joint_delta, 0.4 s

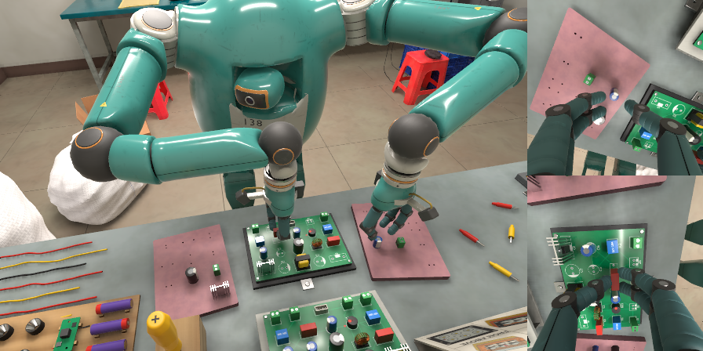R joints 83 37 -67 107 -102 94 85, 397 -36 57, -4 -1 -100, -100 0 4, 6, tips 0 -12 144, 12 11 146, -12 11 146. L joints 96 61 -86 108 -90 74 -3, 454 167 69, 0 0 -100, 32 -95 0, 25, tips 0 22 146, 12 -21 147, -12 -20 146. Torso joints 457. Base. Camera 808 -127 594, -73 11 -67, 19 98 -4

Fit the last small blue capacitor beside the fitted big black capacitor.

R495499496498493494499494t500515493i500489496m500488495 L496498497498495498501501t500500500i500500500m500500500
